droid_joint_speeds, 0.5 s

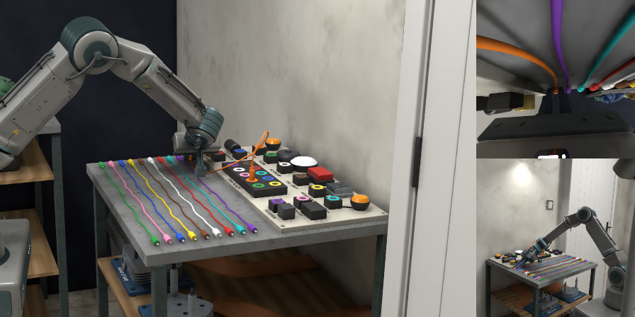R joints -2 38 20 96 59 50 62, 566 333 15, -5 82 -57, -100 -7 0, 11. Torso joints 372. Base. Camera 314 -1588 606, 18 94 -29, 98 -19 2

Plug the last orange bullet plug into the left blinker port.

[0.00, -0.25, -0.07, -0.01, -0.15, 0.17, 0.27, 1.00, 0.000, 0.000, 0.000, 0.000]
